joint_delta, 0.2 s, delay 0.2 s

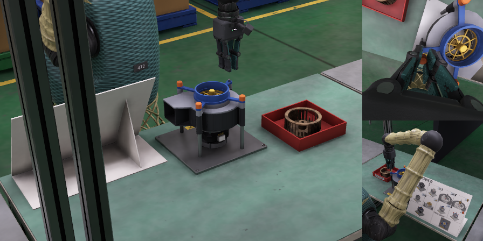R joints 142 19 57 110 -45 -69 73, 595 52 239, 0 0 -100, -11 -99 0, 13. Torso joints 508. Base. Camera 1816 -1129 987, -68 55 -49, 65 76 -4

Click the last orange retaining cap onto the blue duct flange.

R494494491509493520506494 B500500500
